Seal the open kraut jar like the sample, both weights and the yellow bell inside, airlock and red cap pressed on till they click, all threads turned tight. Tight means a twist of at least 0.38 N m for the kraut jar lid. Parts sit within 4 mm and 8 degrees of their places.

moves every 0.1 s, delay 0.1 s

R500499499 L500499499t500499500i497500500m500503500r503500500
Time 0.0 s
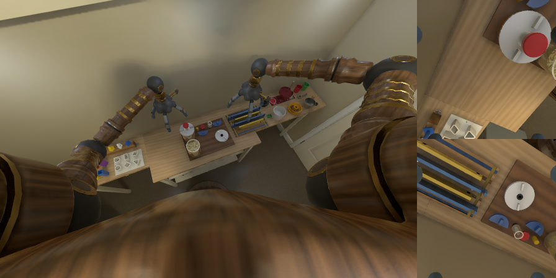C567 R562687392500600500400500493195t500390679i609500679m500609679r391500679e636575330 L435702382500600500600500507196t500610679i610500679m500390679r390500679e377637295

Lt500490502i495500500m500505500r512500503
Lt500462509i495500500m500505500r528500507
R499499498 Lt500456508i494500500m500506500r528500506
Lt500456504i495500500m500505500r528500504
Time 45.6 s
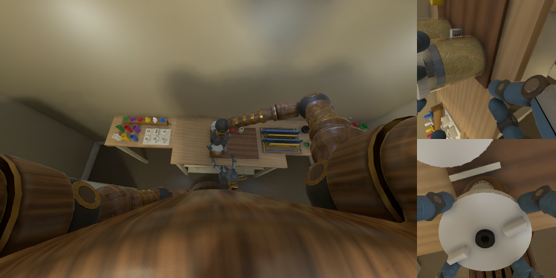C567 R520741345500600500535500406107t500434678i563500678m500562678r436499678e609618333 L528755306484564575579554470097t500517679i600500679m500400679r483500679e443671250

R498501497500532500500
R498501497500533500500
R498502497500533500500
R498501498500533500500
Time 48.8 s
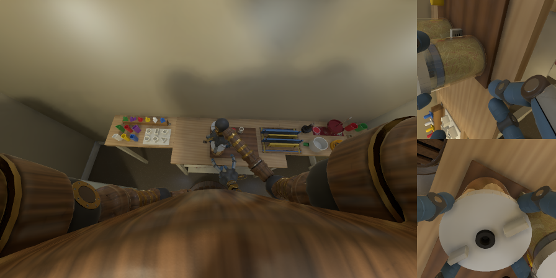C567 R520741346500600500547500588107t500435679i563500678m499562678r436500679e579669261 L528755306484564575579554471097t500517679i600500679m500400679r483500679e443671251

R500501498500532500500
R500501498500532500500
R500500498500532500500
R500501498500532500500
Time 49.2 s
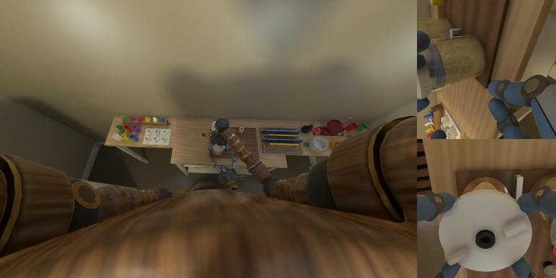C567 R520741346500600500583500556107t500435679i563500678m500562678r436500679e577670259 L528755306484564575579554471097t500517679i600500679m500400679r483500679e443671251

R499501498500524500500
R499501498500511500500
hold
R499501498500500500500
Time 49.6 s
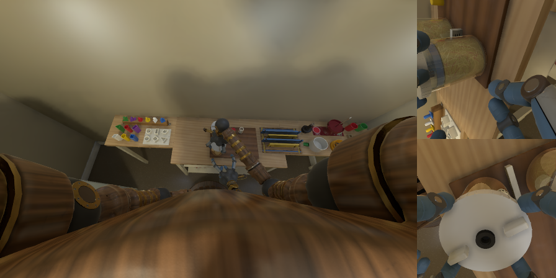C567 R520741346500600500594500535107t500435679i563500678m500562678r436500679e576670258 L528755306484564575579554471097t500517679i600500679m500400679r483500679e443671251

hold
hold
R499500498t500509499i485501498m500486498r515500498 L497505507
R499499498500499500500t500501500i499500500m500499500r501500500 L495512515
R499499499500498500500t500499500i501500500m500501500r499500500e503499503 L493517521
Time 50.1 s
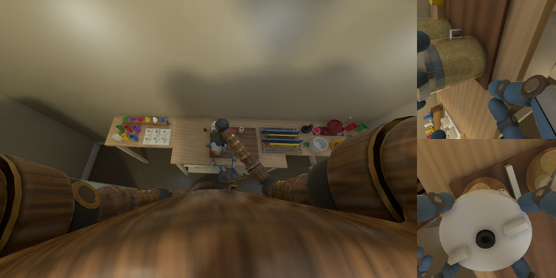C567 R520741346500600500593500536109t500434679i564501679m500563679r435500679e576670258 L527757310484564575579554471097t500517679i600500679m500400679r483500679e443671250

R499499499500496500500t500498500i501500500m500501500r498500500e506499505 L493519525
R499500499500487500500t500498500i501500500m500501500r498500500 L493519527
R499500499500477500500t500497500i502500500m500502500r498500500 L493518527
R499499499500471500500t500494500i508499500m501508500r493500500 L493515525
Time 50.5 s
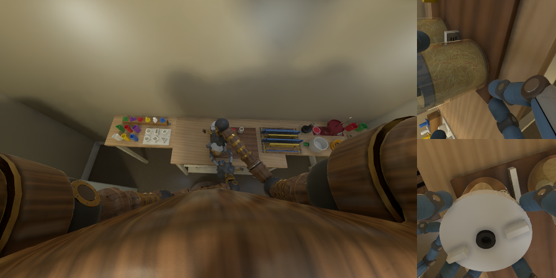C567 R520741346500600500585500553114t500432679i566501679m499566679r433500679e579669261 L525766322483564575579554471097t500517679i600500679m500400679r483500679e448671246

R500499498500470500500t500496500m501508500r494500500 L494512522
R500499499500470500500i505499500m500506500r496500500e510497507 L496509518
R499499499500470500500m500502500 L497507513
R499499499500470500500 L497503506
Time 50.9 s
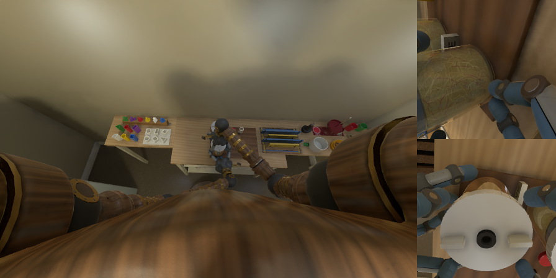C567 R520741346500600500557500582125t500428679i573500679m500573679r427500679e583668263 L523770330483565574579554471097t500517679i600500679m500400679r483500679e452671243

R499500499500470500500
R500500499500470500500e515494513 L499499500
R499499499500470501500
R499499499500470501500
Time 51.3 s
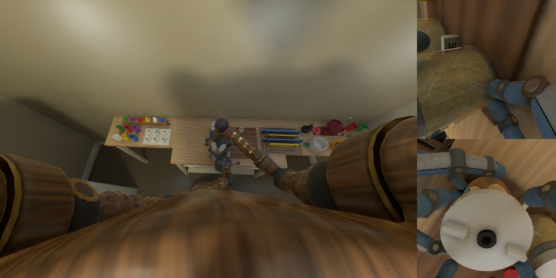C567 R520741346500600500507500600125t500428679i573500679m500573679r427500679e591665271 L523771331484564575579554471097t500517679i600500679m500400679r483500679e453671243

R500499499500472500500
R499499499500483500500
hold
hold
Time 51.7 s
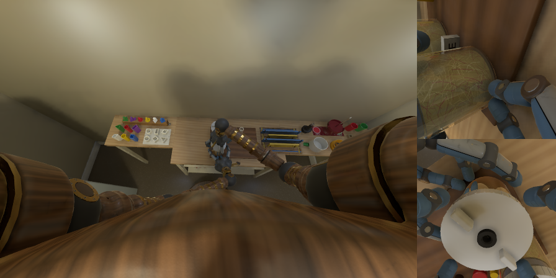C567 R519741346500600500480500598125t500428679i573500679m500573679r427500679e596662276 L522771331484564575579554471097t500517679i600500679m500400679r483500679e452671243

hold
hold
Li490500500m500510500
Li477500503m500523503
Li477500502m500523502
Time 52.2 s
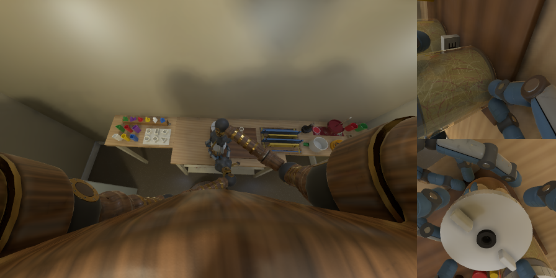C567 R520741346500600500481500598125t500428679i573500679m500573679r427500679e596662276 L523771331484564575579554471092t500517679i594500679m500406679r483500679e453671243

Li480500500m500520500
Li483499499m500513498
Li480497498m501514498
Li477495498m504517498
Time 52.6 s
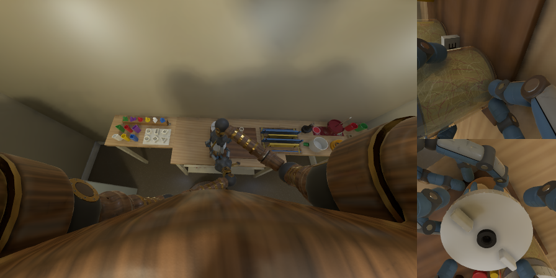C567 R519741346500600500481500598125t500428679i573500679m500573679r427500679e596662276 L523771331484564575579554470072t500517679i575503680m497426680r483500679e453671243

Li474492497m506520497
Li474488497m509523497
Li474485496m512526496
Li474482496m516526496
hold
Rt500503500i497500500m500497500r503500500
R498500498t500509500i491500500m500492500r508500500
R498500497500501500500t500512500i488500500m500488500r512500500
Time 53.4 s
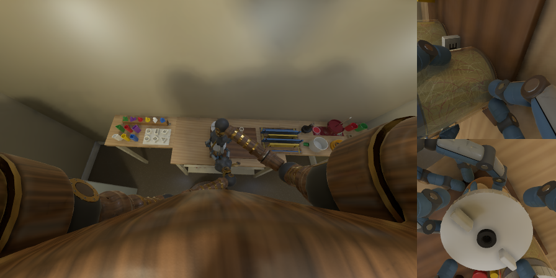C567 R519741346500600500481500598119t500431679i570500679m500570679r430500679e596662276 L523770331484564575579554470070t500517679i573503680m497427679r483500679e452671243

R498499497t500506500i494500500m500494500r506500500
R498499498500502500500t500505499i492500499m500492499r508500499 Li490495498m506509499
R498502499500503500500t500512497i481500496m500480496r520500496 Li487492497m509514498
R499504499500506500500t500521495i470500492m500468492r531499492 Li485489497m512519497
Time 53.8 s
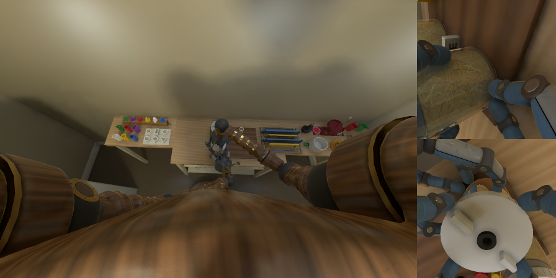C567 R519742345500600500484500599109t500436679i564500678m500565679r435500679e595663275 L522771331484564575579554470071t500517679i573503679m497427679r483500679e452671243

R499506498500511500500 Li481486496m514524496
R499506498500516500500m500470493r530500493 Li476483496m517526496
R499506499500519500500i472500494 Li474482496m518526496
R499506499500520500500
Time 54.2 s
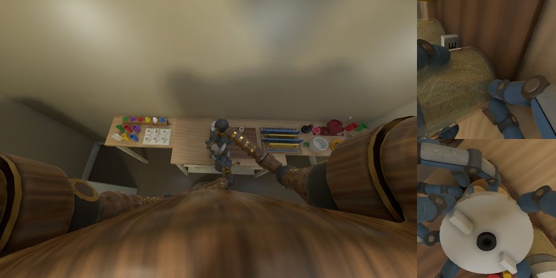C567 R519742346500600500505500600108t500437678i563500678m500565678r435500678e591665272 L522771331484564575579554470071t500517679i574503679m498427679r483500679e453671243

R499506499500520500500
R499506499500520500500
R499506498500520500500
R499506498500519499500
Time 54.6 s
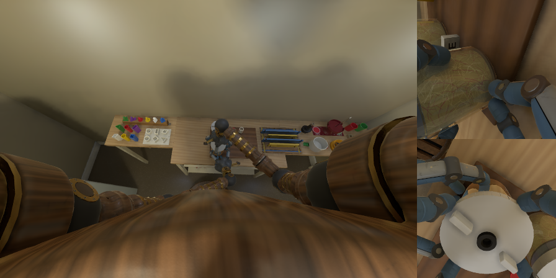C567 R519742346499600500534500594108t500437678i563499678m501565678r436501678e587667268 L523771331484564575579554470071t500517679i573503679m498426679r483500679e453671243

R499507499500515499500
R499507499500511500500
R499506499500509500500
R499500499500499500500 L499500500500500500500
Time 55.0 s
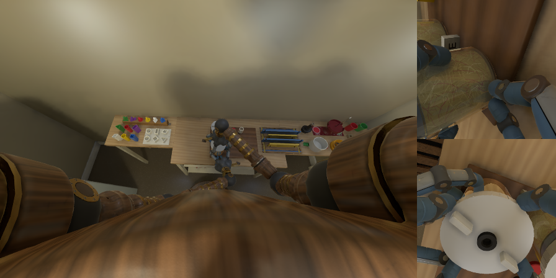C567 R519742346499600500548500588108t500437678i564498678m502565678r436502678e585667266 L523771331484564575579554470072t500517679i572503679m498426679r483500679e452671244

hold
Li493496500m503509499
Ri472499493m502471493r530502493 L499499499i488493500m505515498
Li484491499m507520497
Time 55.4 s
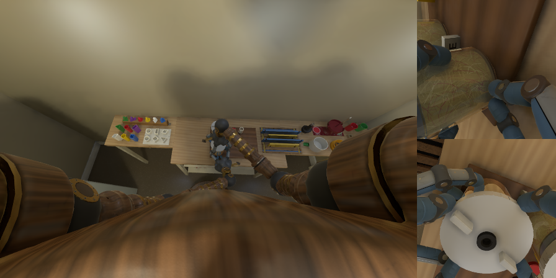C567 R519742346499600500545500589108t500437678i563499678m501565678r436500678e586667266 L523771331484564575579554470071t500517679i573504679m497426679r483500679e452671243

Li497494501m505504500
R499500499 Li517496500m503484500
Li525496497m504476498
Li527498496m503473496
Li520501497m500481497
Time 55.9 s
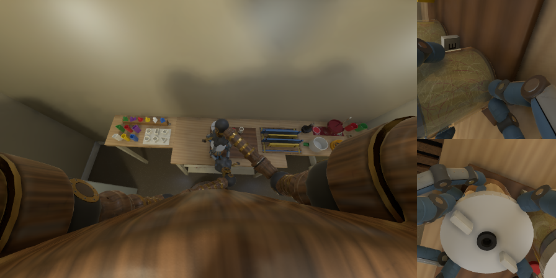C567 R519742346499600500545500589108t500437678i563499678m501565678r436501678e586667266 L523771331484564575579554470088t500517679i590500678m500410679r483500679e452671243

Ri471498493r529502493 Li508501501m499492501
Li500500502m500500502
hold
Li497499501m500503501
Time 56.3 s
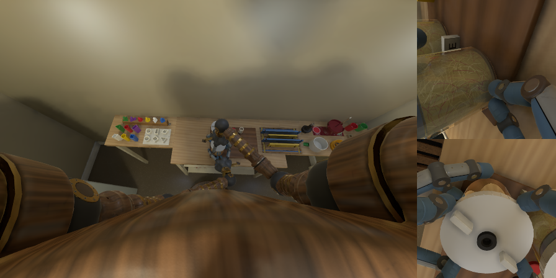C567 R519742346499600500545500589108t500437678i563499678m501565678r436501678e586667266 L523771331484564575579554470100t500517679i602501678m500398678r483500679e452671243

Lm500502501
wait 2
Rt500512498i482499497m501482497r518502497 L501495490
Rt500502500i497500500m500497500r503500500 L504490480
R499499499t500499500i501500500m500501500r499500500 L506484472
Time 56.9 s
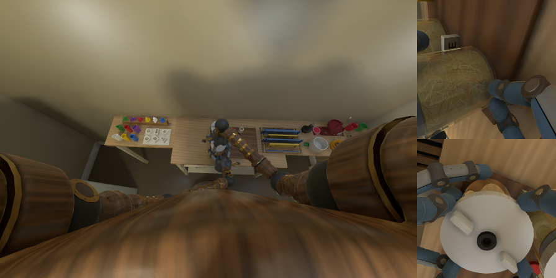C567 R519742346499600500545500589108t500437678i564499678m501565678r436501678e586667266 L523769328485564575579554470097t500517679i600500679m500400679r483500679e449671245

Rt500499500i501500500m500501500r499500500 L506480467
R499499499t500498500i501500500m500501500r498500500 L507477466
R499497499t500498500i502500500m500502500r498500500 L507476467500499501500
R499491499t500492500i508500500m500507500r493500500 L506478471
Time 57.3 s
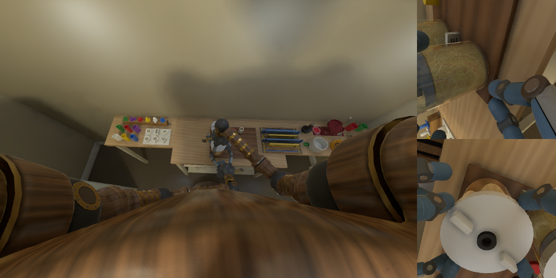C567 R519741346499600500545500589113t500434679i566499679m501567678r433501678e586667266 L526761314485564575579554470097t500517679i600500679m500400679r483500679e443671252

R500486499t500492500i509501500m499509500r492499500 L505482476
R500483499i507501500m499506500r494499500 L503489486
R499482499
R499484499
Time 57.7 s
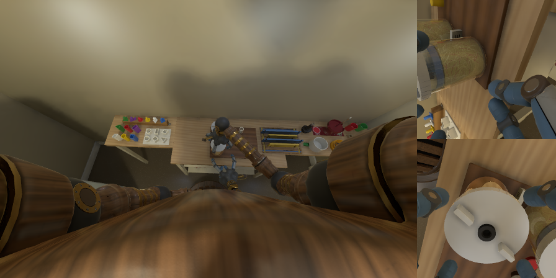C567 R519735346499600500545500589129t500426678i574500679m500575678r426500678e586667266 L528754306484564575579554470097t500517679i600500679m500400679r483500679e443671252

R499489499
R499494499
hold
hold
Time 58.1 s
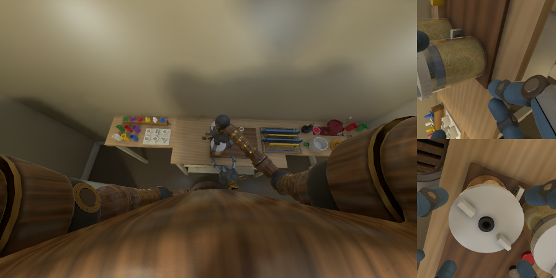C567 R519731346499600500545500589129t500426678i575500679m500575678r426500678e586667266 L528754306484564575579554471097t500517679i600500679m500400679r483500679e443671252

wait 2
R509497504t500503500i497500500m500497500r503500500e500500499
R519495511t500509500i491500500m500491500r509500500
R529494518t500512500i488500500m500488500r512500500
R536496523t500512500i488500500m500488500r512500500
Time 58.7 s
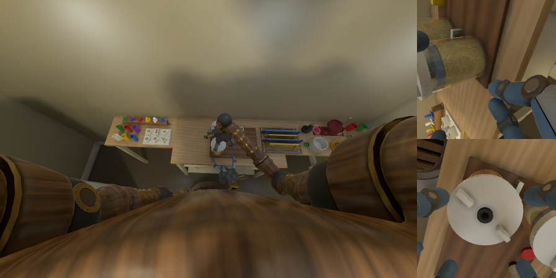C567 R525730349499600500545501589118t500432679i570500679m500570678r431500678e589666267 L528754306484564575579554471097t500517679i600500679m500400679r483500679e443671252

R542498526t500512500i488500500m500488500r512500500
R545500529t500511500i488500500m500488500r512500500
R544504530t500511500i488500500m500488500r511500500
R543509531501499499500t500511500i488500500m500489500r511500500
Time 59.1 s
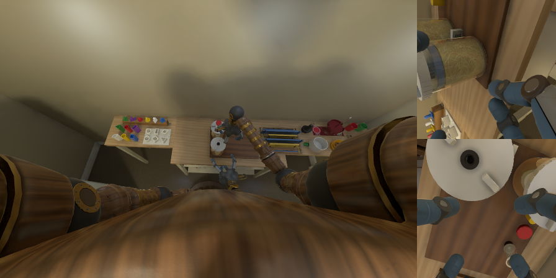C567 R541730360499600499545501589092t500445679i557500679m500557679r443500678e592665269 L528755306484564575579554471097t500517679i600500679m500400679r483500679e443671252

R540515531t500502500i497500500m500497500r503500500
R536521531501499499500t500508498i488500497m500488497r513500497
R530526529501499500500t500502500i497500500m500497500r503500500
R525528526501499500500t500504499i494500499m500494499r505500499
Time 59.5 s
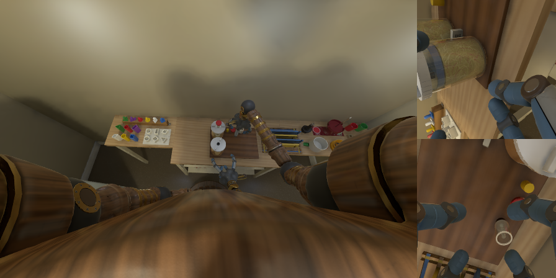C567 R561738375500600499544501590069t500456678i544500677m500544677r456500677e598660280 L528755306484564575579554471097t500517679i600500679m500400679r483500679e443671252

R520526521t500511497i485500496m500486496r514500496
R515523517502499499500t500501500i498500500m500498500r502500500e505491519
R510520511t500507498i490500497m500490497r511500497 L499499498
R506515506t500493502i509500503m500509503r491500503
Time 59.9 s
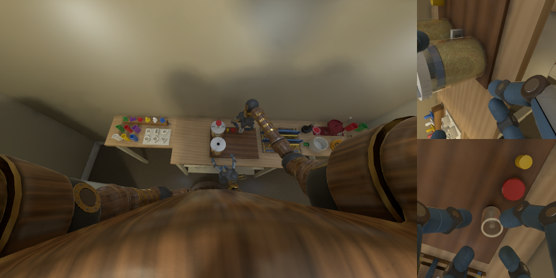C567 R570750384500600499542501591055t500461677i536500676m500537676r463500676e600656288 L528755306484564575579554471097t500517679i600500679m500400679r483500679e443671252

R502508502t500494502r492500503
hold
R499499499
R499499498500500500500
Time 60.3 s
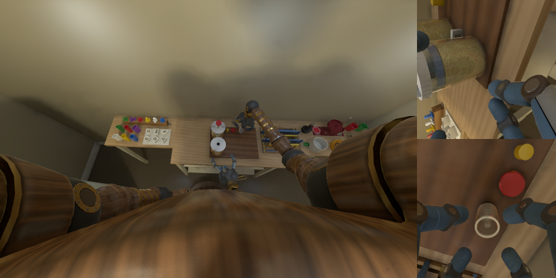C567 R571753386500600500542500591068t500456679i543500678m500544678r456500679e600656289 L528755306484564575579554471097t500517679i600500679m500400679r483500679e443671252

R499500499t500502500i498500500m500498500r503500500
R499506499t500508500i492500500m500492500r509500500
R498513499t500512500i489500500m500489500r512500500
R498516499t500512500i489500500m500489500r512500500
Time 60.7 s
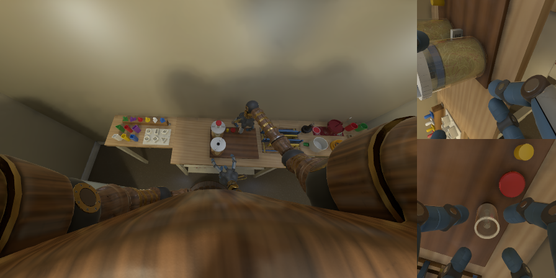C567 R571755386500600500542500591059t500461679i539500679m500540679r461500679e599656290 L528755306484564575579554471097t500517679i600500679m500400679r483500679e443671252

R498516499t500512500i488500500m500489500r513500500
R499513498t500512500i488500500m500488500r513500500
R499510498t500510500i489500500m500488500r506500499
Rt500505500i498500500m500498500r502500499
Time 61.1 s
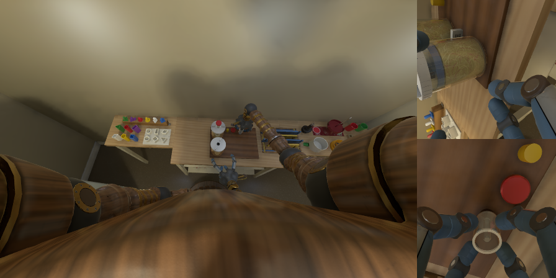C567 R571762386500600500542500591032t500475679i526500679m500528679r474500680e597657291 L528755306484564575579554471097t500517679i600500679m500400679r483500679e443671252

Rt500506496i491501494m500491494r512500494
Rt500512492i481501489m500480488r522500489
Rt500517489i473500484m500472484r529500484
R499500499i474501485r527500484
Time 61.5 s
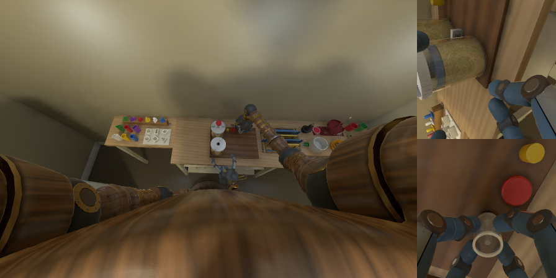C567 R571763386500600500542500591030t500477678i525500679m500527679r476500679e597657292 L528755306484564575579554471097t500517679i600500679m500400679r483500679e443671252

hold
R499498499t500516491r526501485
R499490499
R497479498e507499496
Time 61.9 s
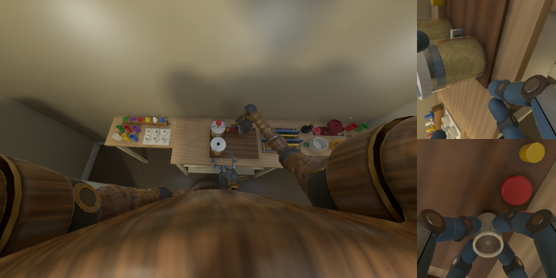C567 R571761386500600500542500591029t500478678i525499678m500527679r476500679e597657291 L528755306484564575579554471097t500517679i600500679m500400679r483500679e443671252

R491469492e507502490
R483463485e503505484
R474461478e498508480
R468462473e494509480
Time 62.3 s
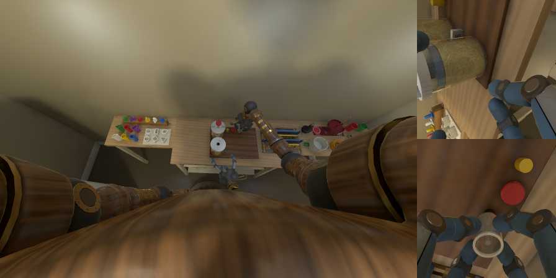C567 R564746381500600501542499591029t500478678i525499678m500527679r476500679e598659283 L528754306484564575579554471097t500517679i600500679m500400679r483500679e442671252

R463465470e491509481
R462467469e489508483
R462468469e488508485
R462469468e488507487
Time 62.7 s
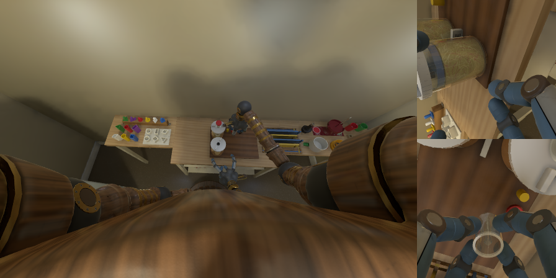C567 R548731368500600501542499591029t500478678i525499678m500527679r476500679e594663274 L528754306484564575579554471097t500517679i600500679m500400679r483500679e443671252

R461471467e488506490
R460473467
R461477468i475503485
R462483469
